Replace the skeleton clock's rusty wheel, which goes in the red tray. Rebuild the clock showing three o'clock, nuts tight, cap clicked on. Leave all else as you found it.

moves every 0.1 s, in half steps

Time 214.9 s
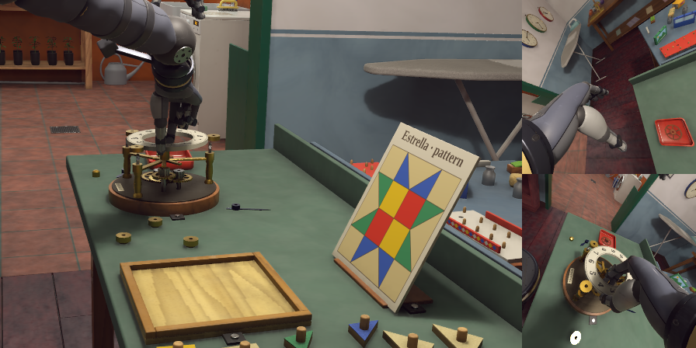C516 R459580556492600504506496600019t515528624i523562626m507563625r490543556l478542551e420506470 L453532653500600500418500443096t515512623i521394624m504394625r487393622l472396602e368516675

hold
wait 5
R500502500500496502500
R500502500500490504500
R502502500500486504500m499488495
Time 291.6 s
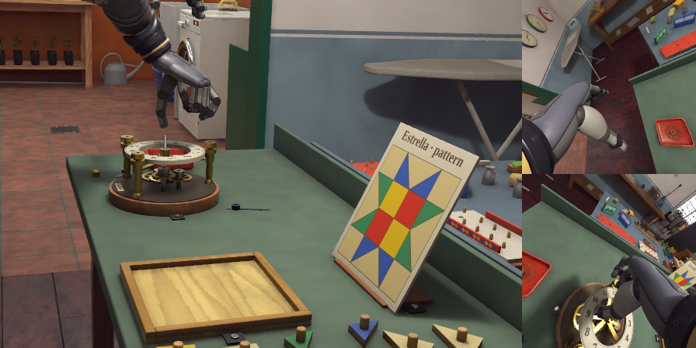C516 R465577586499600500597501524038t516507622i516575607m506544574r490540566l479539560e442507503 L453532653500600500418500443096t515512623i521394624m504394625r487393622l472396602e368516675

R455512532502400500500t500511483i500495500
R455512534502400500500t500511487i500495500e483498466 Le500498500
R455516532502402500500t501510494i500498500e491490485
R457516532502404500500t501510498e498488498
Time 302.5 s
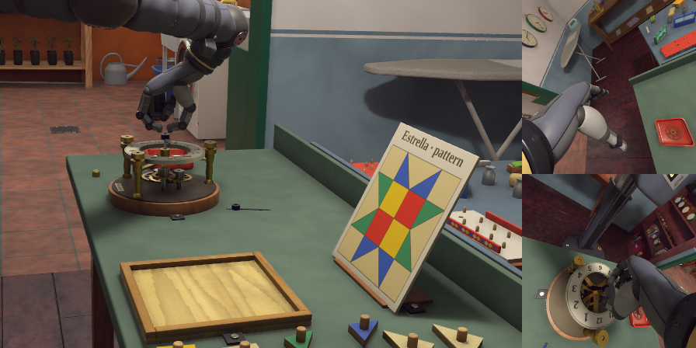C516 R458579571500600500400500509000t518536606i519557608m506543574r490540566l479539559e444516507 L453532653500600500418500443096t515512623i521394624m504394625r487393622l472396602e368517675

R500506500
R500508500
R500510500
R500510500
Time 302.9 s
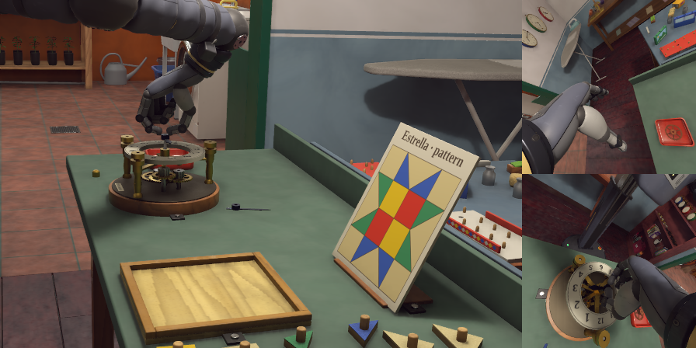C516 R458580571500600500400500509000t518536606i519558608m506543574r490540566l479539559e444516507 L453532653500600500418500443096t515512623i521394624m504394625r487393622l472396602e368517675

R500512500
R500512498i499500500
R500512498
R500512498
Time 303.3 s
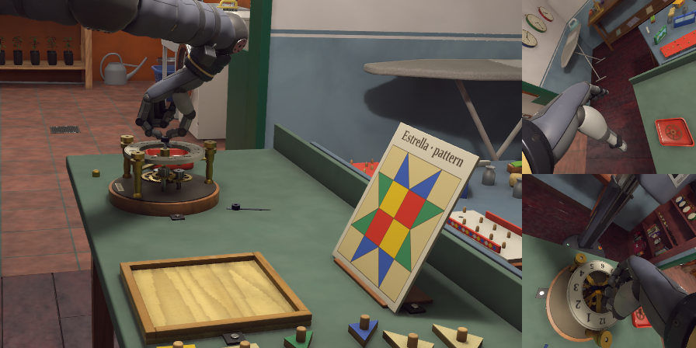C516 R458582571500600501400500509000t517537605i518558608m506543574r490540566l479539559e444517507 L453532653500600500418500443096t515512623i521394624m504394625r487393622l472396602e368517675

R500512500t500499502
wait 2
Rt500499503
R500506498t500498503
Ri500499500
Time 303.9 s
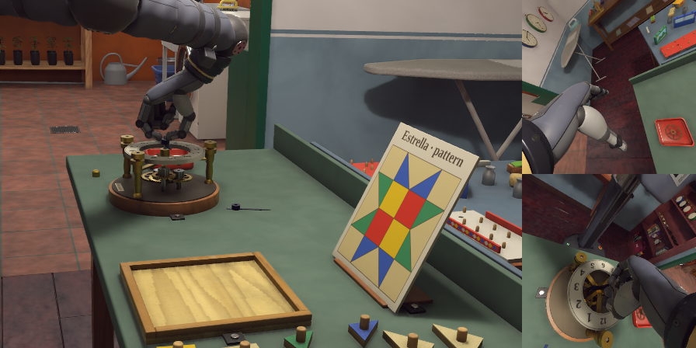C516 R458583571500600501400500509000t518537606i518558608m506543574r490540566l479539559e444517508 L453532653500600500418500443096t515512623i521394624m504394625r487393622l472396602e368517675

hold
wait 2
R500510498500504500500t500497503
R500512498500508500500
R500512498498510500500i500499499
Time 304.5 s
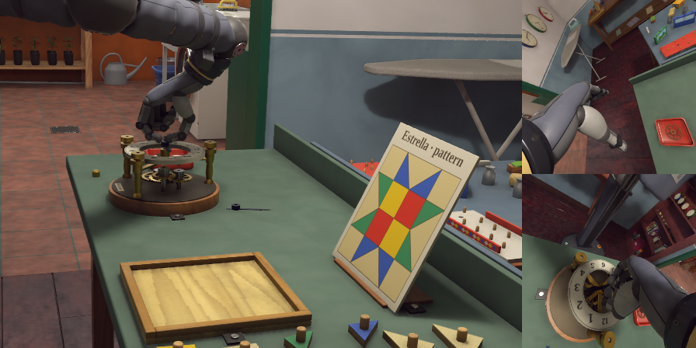C516 R458584571500600501401500513000t517536606i518558608m506543574r490540566l479539559e444518507 L453532653500600500418500443096t515512623i521394624m504394625r487393622l472396602e368517675

R500512500500508500500
R500514500
R500514498
R500516498
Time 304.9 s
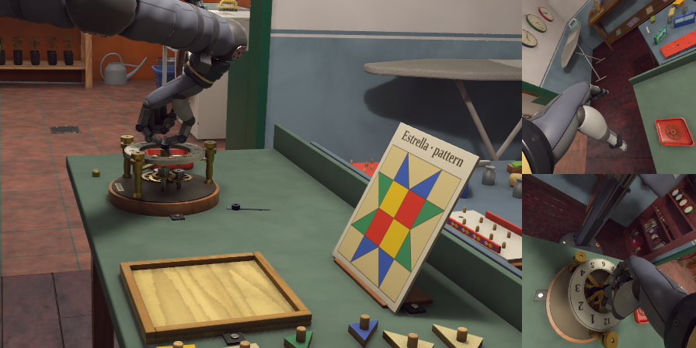C516 R458585571501600501401500515000t517536606i518558608m506543574r490540566l479539559e443518506 L453532653500600500418500443096t515512623i521394624m504394625r487393622l472396602e368517675

R500520498
R500522500
R500522500498500502500t500499502i500498499e501500506
Rt500502500i501496498m500500498r500500498l500500498
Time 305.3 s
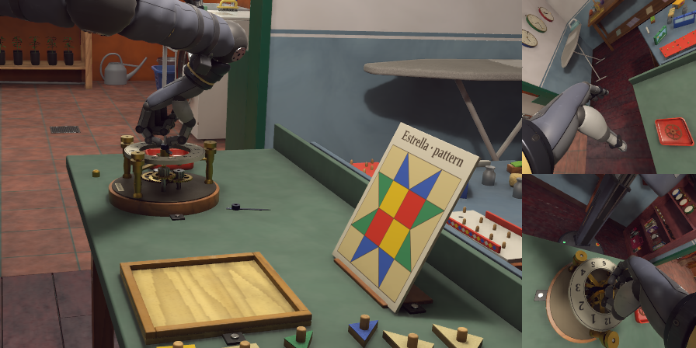C516 R458585571501600501401500515000t518536604i518559608m506543574r490540566l479539559e444518507 L453532653500600500418500443096t515512623i521394624m504394625r487393622l472396602e368517675

R500520498t500505499i501493497m500500497r500500497l501500497
Rm500500497
Rt501504501m500500497r500500497l501501497
Rm500500497r500500497
hold
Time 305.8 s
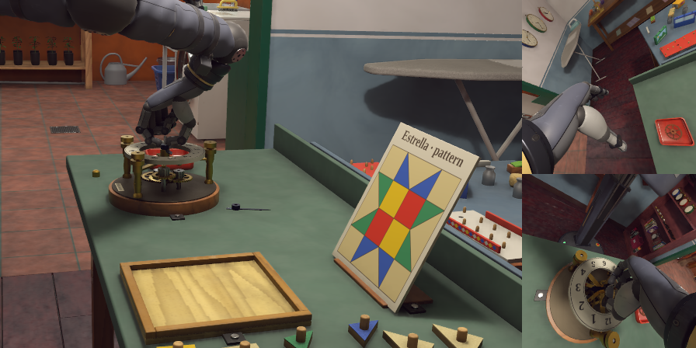C516 R458586571500600501401500515000t517537603i518558607m506543570r490540562l479540555e444518507 L453532653500600500418500443096t515512623i521394624m504394625r487393622l472396602e368517675

Rm500500497r500500497l500500498
hold
Rm500500497r500501497l500500498
hold
R500516498t500502501i500497499m500500499r500500499
R500512498t500500499i500499500m500500501r500499501l500500501
R500508498t500498500i500501500
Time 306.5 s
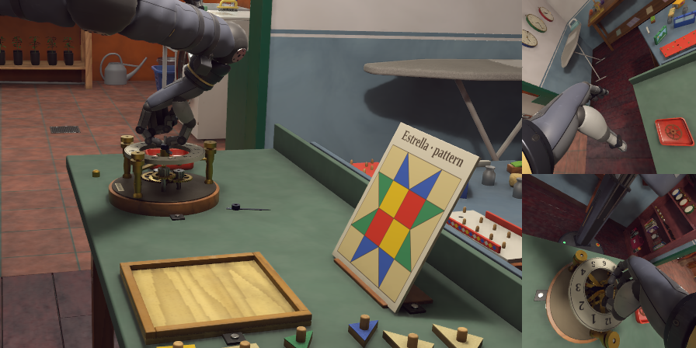C516 R458586571500600501401500515000t517537602i518559608m506543566r490541558l479540553e444518507 L453532653500600500418500443096t515512623i521394624m504394625r487393622l472396602e368517675

R500504498t500497501i500503500
R500492498t500495502i499504500m500500501
R500478500t500491503i499509500m500500502r500500502l500500501
R500466500500502500500t500492503i499507500m500500505l500500503
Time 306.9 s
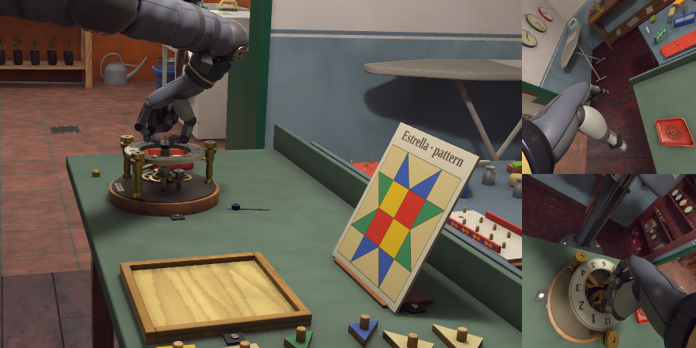C516 R458584571500600500401500515007t517532604i518563608m506543567r490540559l478540554e444517507 L453532653500600500418500443096t515512623i521394624m504394625r487393622l472396602e368517675

R498460500500506500500m500500505
R500464498500520500500i500501500m500500505r500500502l500500503
R503480494500546500500r500500502
R503492492500568500500l500500502e473492437
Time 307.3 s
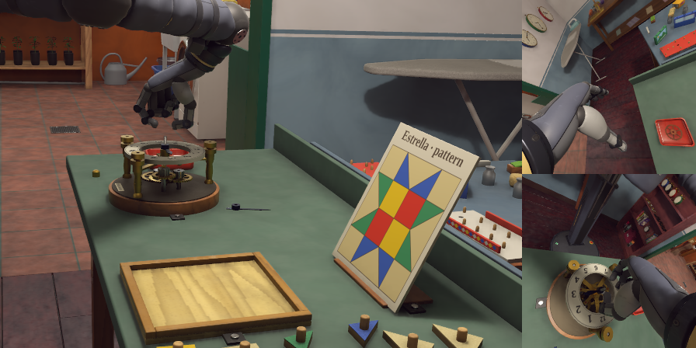C516 R458577570500600500405500533014t517526606i517568608m506543573r490540562l478540557e442515501 L453532653500600500418500443096t515512623i521394624m504394625r487393622l472396602e368517675

R503496490500584500500t500500501r500500502e466492429
R505498490500592500500r500500502e459492424
R503500488502594500500l501499501e451488419
R503500490502596500500r500500502l501499501
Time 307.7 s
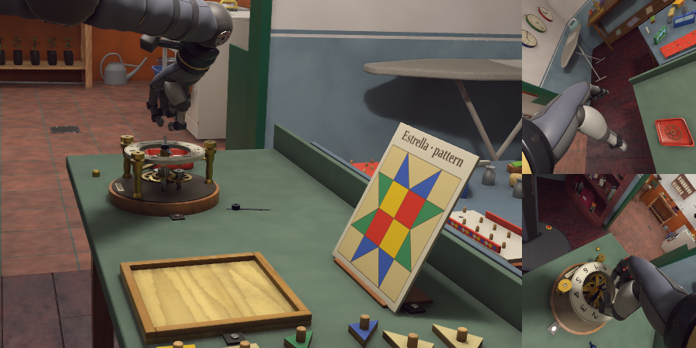C516 R459577568500600500446500584014t517526607i517568608m506543574r490540564l478540559e433513485 L453532653500600500418500443096t515512623i521394624m504394625r487393622l472396602e368516675

R505500490500596500500
R503500490500590500500
R503502492502580500500
R503502494502574500500
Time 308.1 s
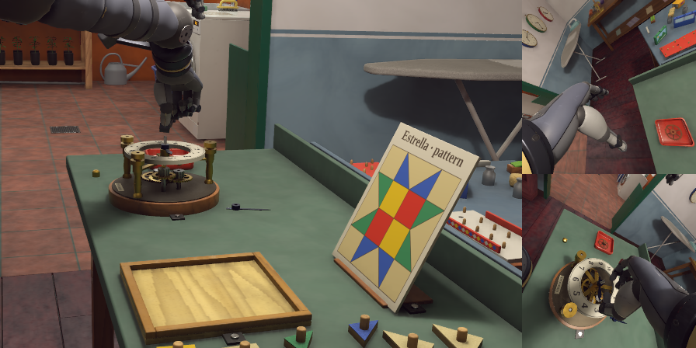C516 R460577566500600500510500599014t517526607i517568608m506543574r491540566l479539559e424512474 L453532653500600500418500443096t515512623i521394624m504394625r487393622l472396602e368516675

R503504494500572500500
R503504492500572500500
R503506492500574500500
R505508492498576500500
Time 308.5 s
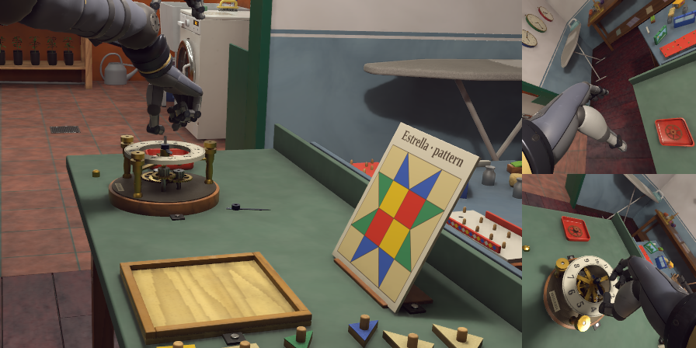C516 R460578564500600500560500580014t517526607i517568608m506543574r491540566l479539559e420512471 L453532653500600500418500443096t515512623i521394624m504394625r487393622l472396602e368517675

R505510494500578500500
R505516494500566498500
R504526496500550498500
R502532498500528500500
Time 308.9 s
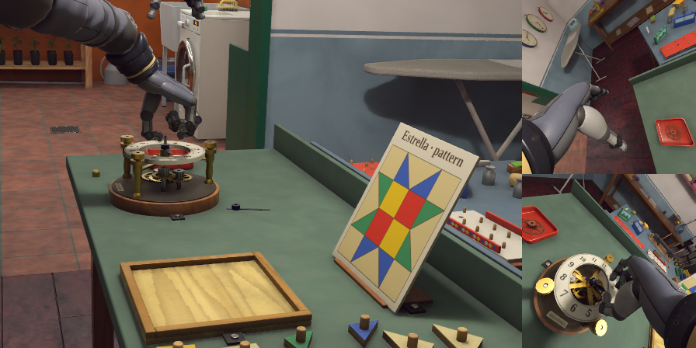C516 R461582563500600500590500543014t517526607i517568608m506543574r491540566l479539559e424514475 L453532653500600500418500443096t515512623i521394624m504394625r487393622l472396602e368517675

R500532500
R500520500
hold
hold
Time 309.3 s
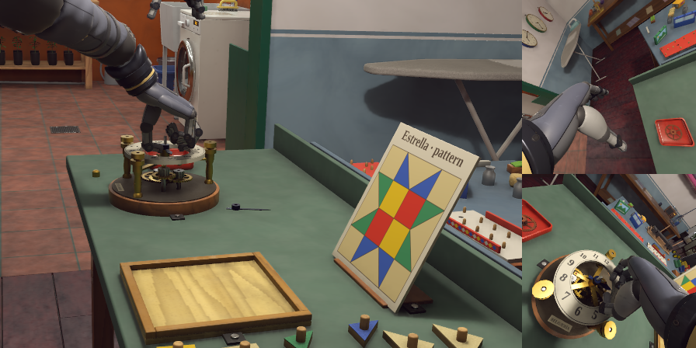C516 R461586563500600500592500539014t517526607i517568608m506543574r491540566l479539559e426515476 L453532653500600500418500443096t515512623i521394624m504394625r487393622l472396602e368517675

Rt500503500i500497500
Rt500505500i500495500
hold
Ri500495500
Ri501495500
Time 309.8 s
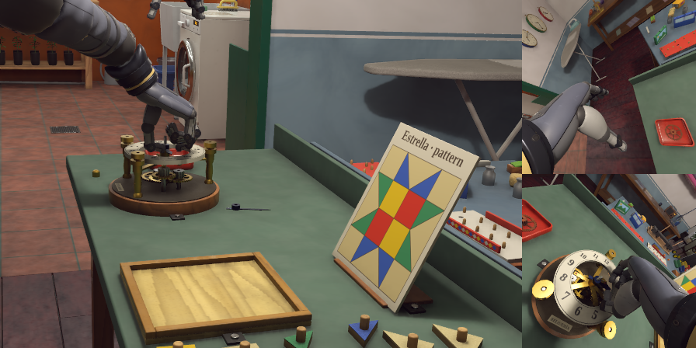C516 R461586563500600500592500539007t517531607i518563608m506543574r491540566l479539559e426515476 L453532653500600500418500443096t515512623i521394624m504394625r487393622l472396602e368517675

Rt500501500i501495500
Rt500502500i501495500
Rt500503500i500495500
Rt500504500i500495500
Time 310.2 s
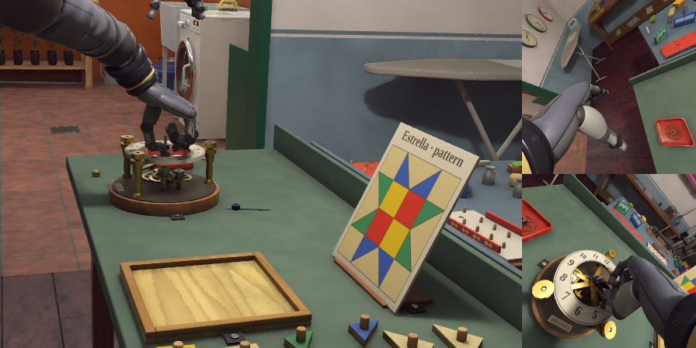C516 R461586563500600500592500539002t517533607i519557608m506543574r491540566l479539559e426515476 L453532653500600500418500443096t515512623i521394624m504394625r487393622l472396602e368517675

Rt500504500i500495500
Ri501495500
Rt500503500
Rt500503500
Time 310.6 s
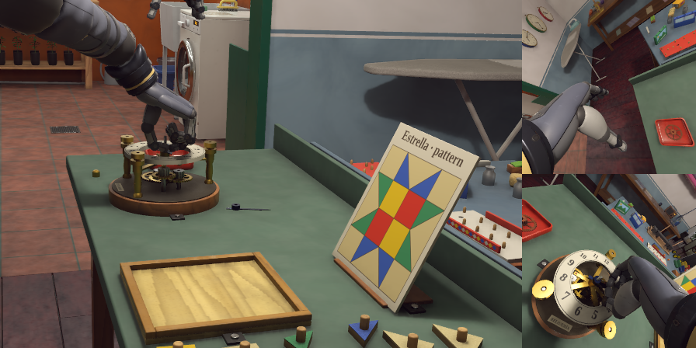C516 R461586563500600500592500539000t517537607i519551608m506543574r491540566l479539559e426515476 L453532653500600500418500443096t515512623i521394624m504394625r487393622l472396602e368517675

Rt500504500
Rt500505499
Rt500501499i500499499
Rt500502498i500497498m500500498r499501498l500500498
Rm500500497r500500497
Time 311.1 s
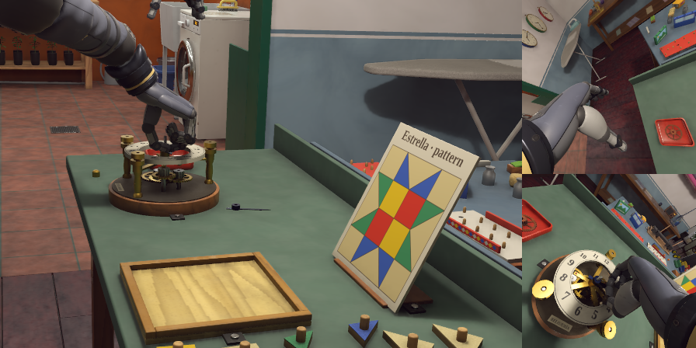C516 R461586563500600500592500539000t517539607i519551608m507543573r490540565l479539559e426515476 L453532653500600500418500443096t515512623i521394624m504394625r487393622l472396602e368517675

Rm500500497r500500497l500500497
Rt501502499m500500497r500500497
R498504500500504500500l500501498e504496502
R498508500500510500500m500500498r500501498e507498507
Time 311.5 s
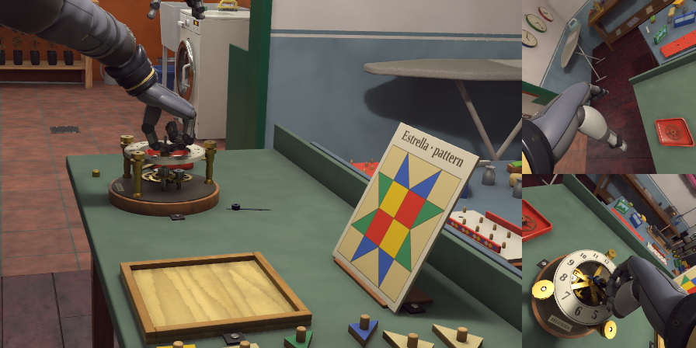C516 R461586563500600500592500538000t517539606i519551608m507543570r490540562l479539556e426515477 L453532653500600500418500443096t515512623i521394624m504394625r487393622l472396602e368516675

R498508500500510500500e507498507
R496510500500510500500t500503498
Rt501506497i501495497m500501499l500500499
Rm500500497r499501498l500501498
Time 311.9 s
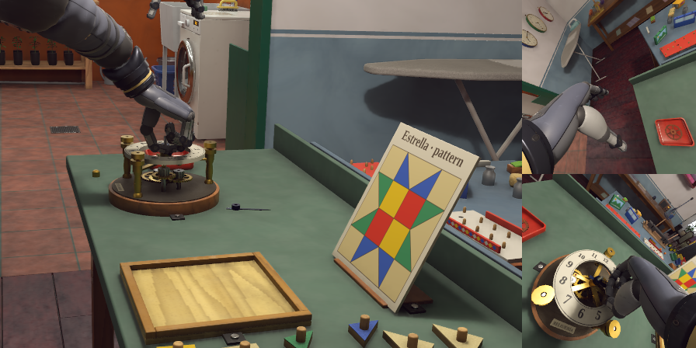C516 R461587563500600500595500532000t517540606i519550607m507544568r490541561l478540555e427515478 L453532653500600500418500443096t515512623i521394624m504394625r487393622l472396602e368516675

Rt501506497r500500497
Rm500500497r500501497l501501498
Rl500500499
R498508498t500502499i500499499m499500500r500500501
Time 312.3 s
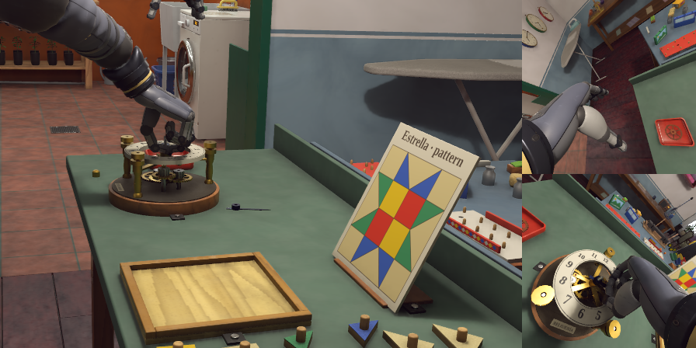C516 R461587563500600500595500532000t517540606i519550606m507544565r490542558l478541553e427515478 L453532653500600500418500443096t515512623i521394624m504394625r487393622l472396602e368517675

Rt500494501i499509501m500499505r500500503l500500502
Rt500488501i498516501m500500504r500499504l501498505
R498506500i498517502m500500503r500498504l500499503
R498496500t500488502i498515502m500499504r500498504l500499502
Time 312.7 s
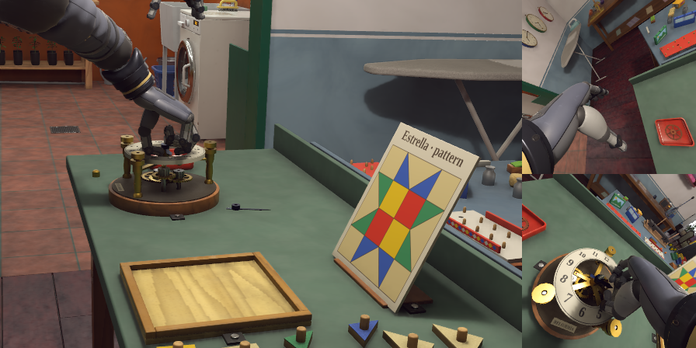C516 R461588563500600500595500532010t517529606i518566607m506543569r490540562l478540556e427515478 L453532653500600500418500443096t515512623i521394624m504394625r487393622l472396602e368517675

R500482500t500495501i499506501m500500505l500500502
R500472500t500498500i500501500r500500502
R498466500i500498500r500500502
R500468500l500500501
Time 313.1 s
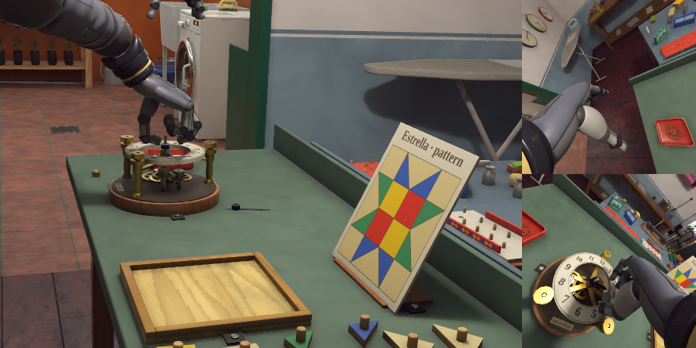C516 R461582563500600500595500532015t518526607i517568608m507543574r490539565l478540558e426514477 L453532653500600500418500443096t515512623i521394624m504394625r487393622l472396602e368516675

R500476500r500501501
R500488500
Rl501499501
hold
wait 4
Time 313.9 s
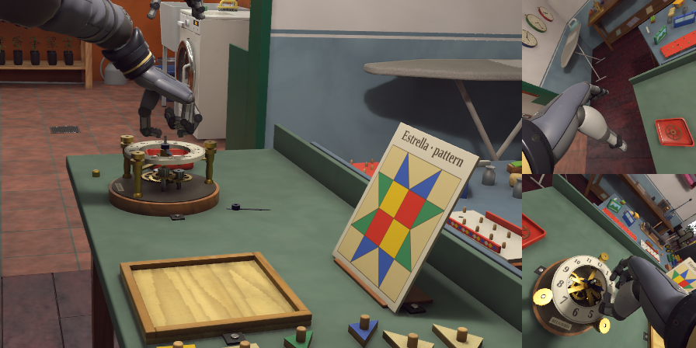C516 R461579563500600500595500532015t517526606i517568608m507543574r490540566l479539560e426513476 L453532653500600500418500443096t515512623i521394624m504394625r487393622l472396602e368516675

R508494501500494500500
R520492500500482500500
R541506496500462500500
R559522493500444500500
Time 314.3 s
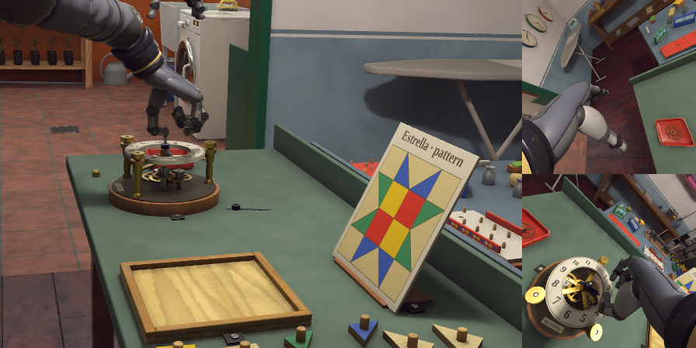C516 R465579563500600499589501546015t517526606i517568608m507543574r490540566l479539560e424513475 L453532653500600500418500443096t515512623i521394624m504394625r487393622l472396602e368516675

R565534492500442500500
R563538494500444500500
R559540495500448500500
R555540495502452498500
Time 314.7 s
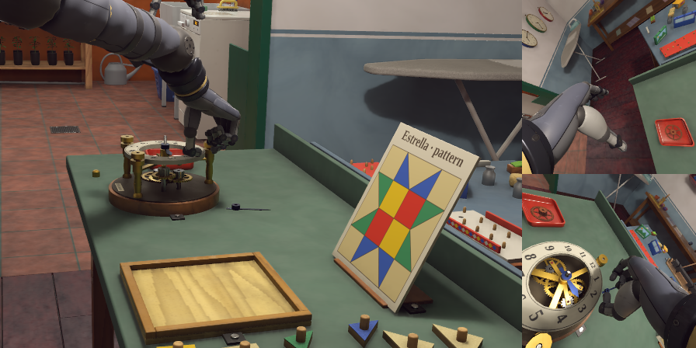C516 R479587561499600499562501578015t517526606i517568608m507543574r490540566l479539560e426514477 L453532653500600500418500443096t515512623i521394624m504394625r487393622l472396602e368516675

R549542494502454498500
R547546496500456498500
R543556496500460498500
R532556497500468500500
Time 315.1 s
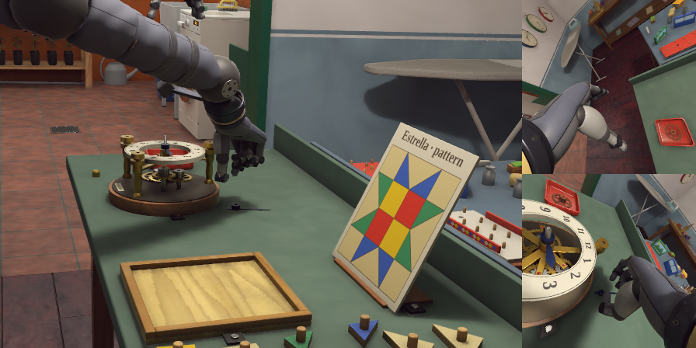C516 R489598560500600499534501594015t517526606i517568608m507543574r490540566l479539560e433519485 L453532653500600500418500443096t515512623i521394624m504394625r487393622l472396602e368516675

R516542499e516518527
R502524500500496498500e509506513
R498508500
hold
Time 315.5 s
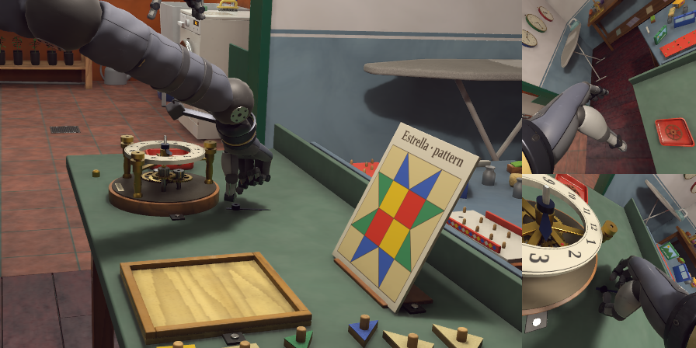C516 R491604560500600500528500596015t517526606i517568608m507543574r490540566l479539560e435521489 L453532653500600500418500443096t515512623i521394624m504394625r487393622l472396602e368517675

hold
hold
hold
hold
hold
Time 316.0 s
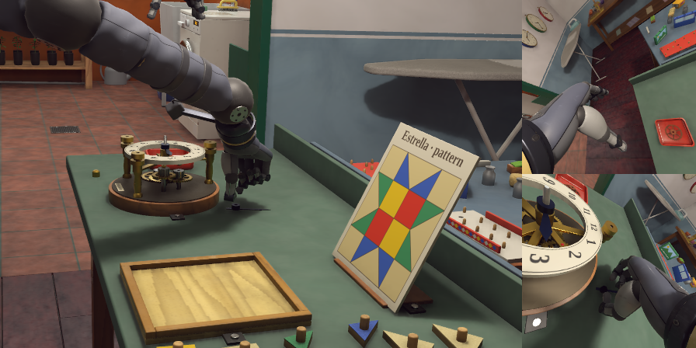C516 R491604560500600500528500596015t517526606i517568608m507543574r490540566l479539560e435521489 L453532653500600500418500443096t515512623i521394624m504394625r487393622l472396602e368517675

R500506500500506500500
R502514498500510500500
R500522498500508500500
R500526500500504500500
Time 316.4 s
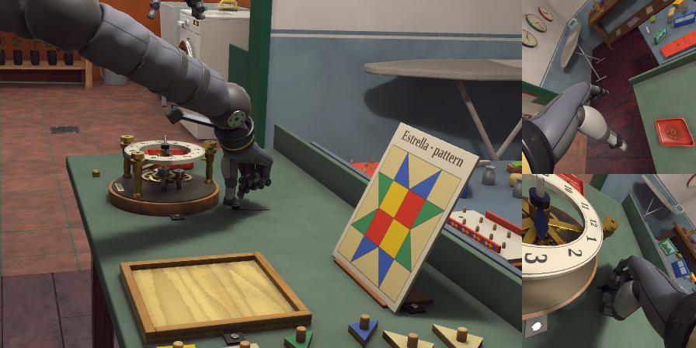C516 R492607560500600500533500595015t517526606i517568608m507543574r490540566l479539560e435522489 L453532653500600500418500443096t515512623i521394624m504394625r487393622l472396602e368517675

R500522500
R500514500
hold
hold
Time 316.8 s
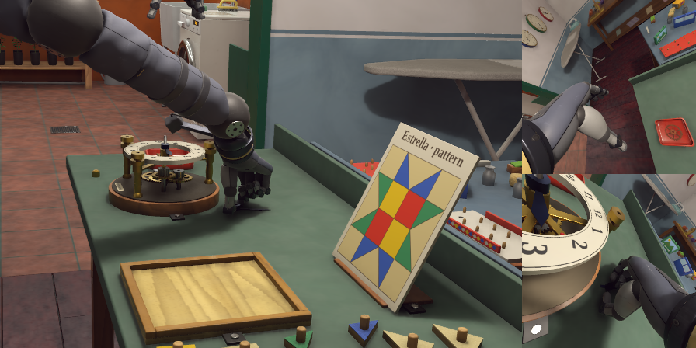C516 R492610560500600500533500594014t517526606i517567607m507543574r490540566l479539560e435523490 L453532653500600500418500443096t515512623i521394624m504394625r487393622l472396602e368517675

R500502500t500504500i500496501
Rt500509500i501492501
Rt500503499i500498499l500500499
Rt501505498i501496498m500500497r500500497l500500498
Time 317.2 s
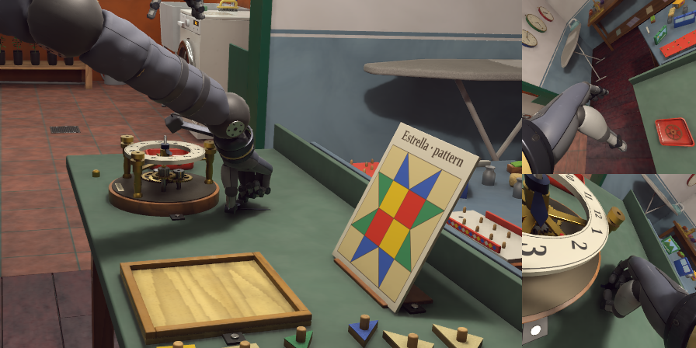C516 R492610560500600500533500594006t517532606i518563607m507543574r490540566l479539559e435524490 L453532653500600500418500443096t515512623i521394624m504394625r487393622l472396602e368517675

Rt501505497i501495497l501500497
Rm500500497
Rm500500497r500500497l501500497
Rt500504499i501496499m500500497
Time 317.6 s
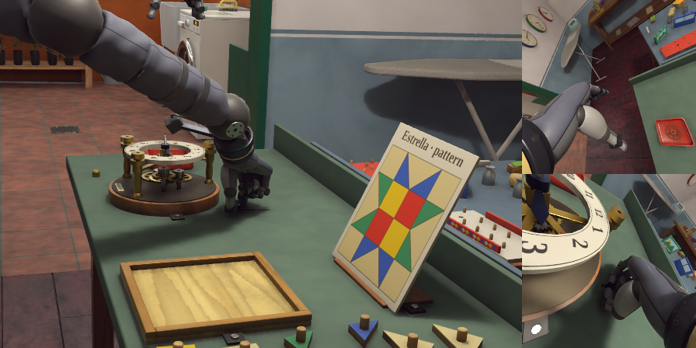C516 R492610560500600500533500594003t518534605i518560606m507544570r491540562l480539556e435524490 L453532653500600500418500443096t515512623i521394624m504394625r487393622l472396602e368517675

R500498500i501495499m500500497r499500497l500500497
R500490500t500505499m500500497r499500497
R498480500t500505498i500494498m500500497l500500498
R498470502t500506498m500500497r500501497l500501498
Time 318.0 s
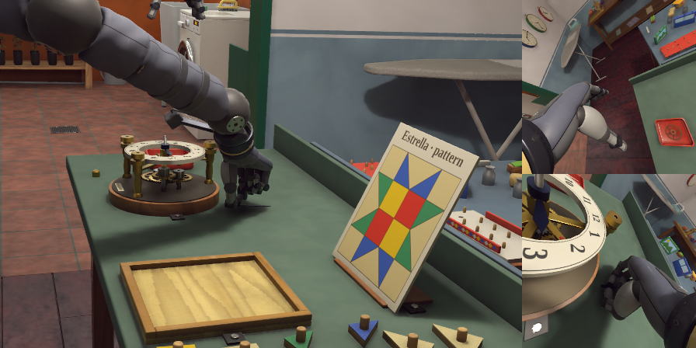C516 R492608560500600500533500594002t518535606i518560607m507544566r490540559l479539553e435523489 L453532653500600500418500443096t515512623i521394624m504394625r487393622l472396602e368517675

R500470502i501494497m500500497
R500480500m500501498
hold
Rm500501499r500501499l500501499
hold
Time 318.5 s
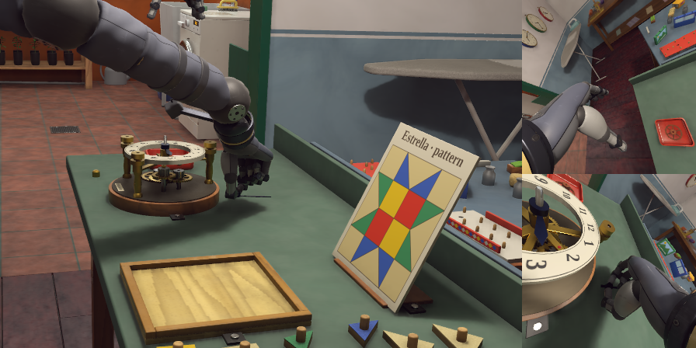C516 R492604560500600500533500594003t518535606i518560607m507545563r490542557l478541551e434521488 L453532653500600500418500443096t515512623i521394624m504394625r487393622l472396602e368517675

hold
Rr499501499l500501499
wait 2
R498486500t501509496i502491496r500501500
R496466502t501510495i502490495
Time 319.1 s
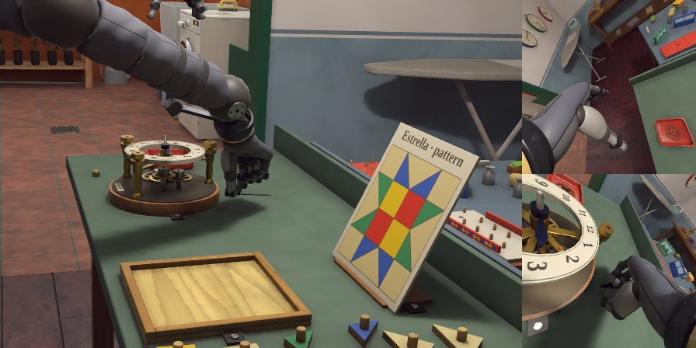C516 R492602560500600499533500594002t518535606i519560607m507545563r490543556l478542550e434521488 L453532653500600500418500443096t515512623i521394624m504394625r487393622l472396602e368517675

R483440507502496500500
R467420511502492500500e484468473
R448416516500490500500
R432422522500486500500
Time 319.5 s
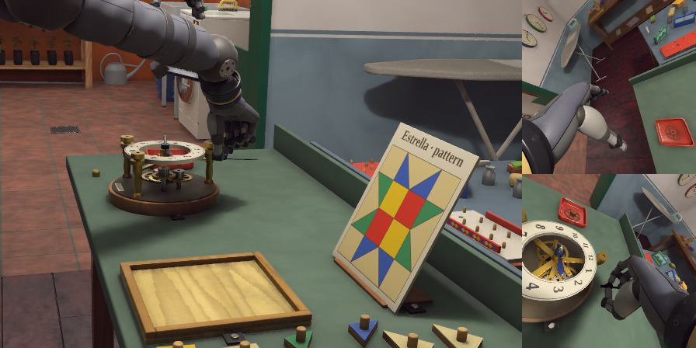C516 R483586563501600500527500596002t518535606i519560607m507545563r490543556l478542550e431515482 L453532653500600500418500443096t515512623i521394624m504394625r487393622l472396602e368517675

R417436525502482500500
R411450528502480500500
R409470528502480500500
R415488527500480502500
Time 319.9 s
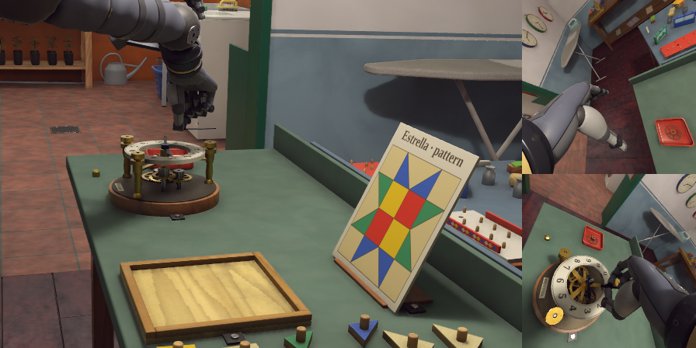C516 R464577569501600502513498599002t518535606i519560607m507545563r490543556l478542550e426513476 L453532653500600500418500443096t515512623i521394624m504394625r487393622l472396602e368517675

R444508517500486502500
R475520508
R494518501
hold
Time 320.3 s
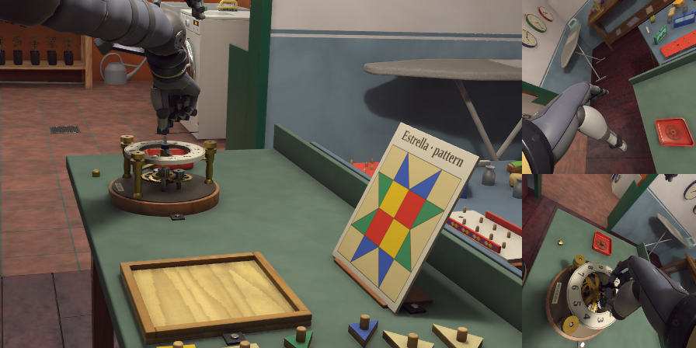C516 R459580570501600502508498600002t518535606i519560607m507545563r490543556l478542550e425513476 L453532653500600500418500443096t515512623i521394624m504394625r487393622l472396602e368517675

hold
hold
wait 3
R500502502502500500500
R500502502504502498500
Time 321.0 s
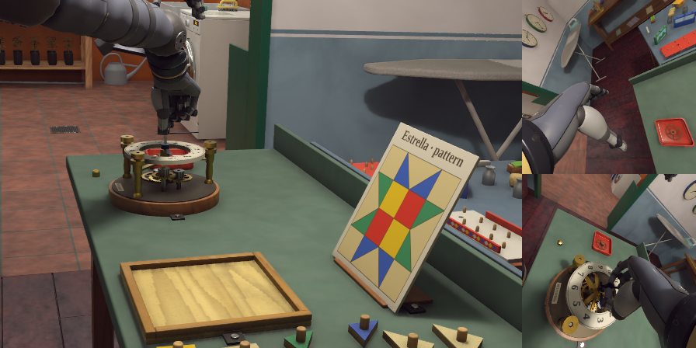C516 R459580570501600502509498600002t518535606i519560607m507545563r490543556l478542550e425513476 L453532653500600500418500443096t515512623i521394624m504394625r487393622l472396602e368517675

R500504500504504498500
R500508500
R500510500
R500510500
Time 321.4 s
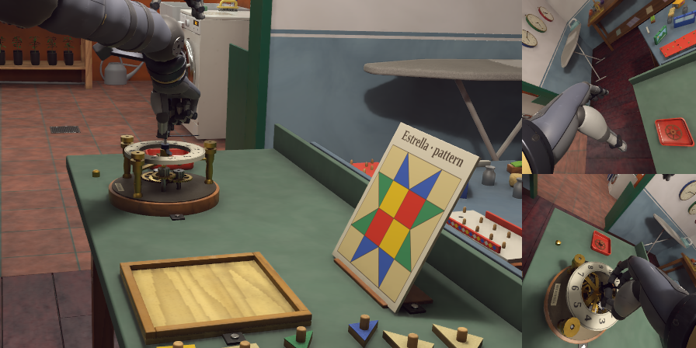C516 R459581570501600504510496599002t518535606i519560607m507545563r490543556l478542550e425513475 L453532653500600500418500443096t515512623i521394624m504394625r487393622l472396602e368517675

R500508500
hold
R500502502
hold
